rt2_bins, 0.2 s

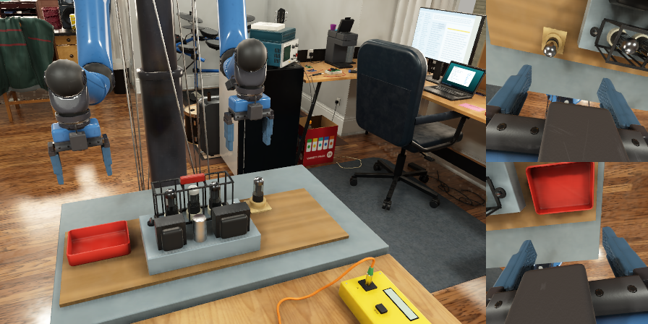R 537 -322 199, 0 0 -100, 3 -100 0, 94. L 567 79 226, 0 0 -100, -3 -100 0, 94. Base. Camera 1377 -295 634, -81 36 -46, 40 92 2

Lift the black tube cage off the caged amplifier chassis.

0 130 129 127 128 128 148 109 130 119 127 128 128 106 109 128 128 128
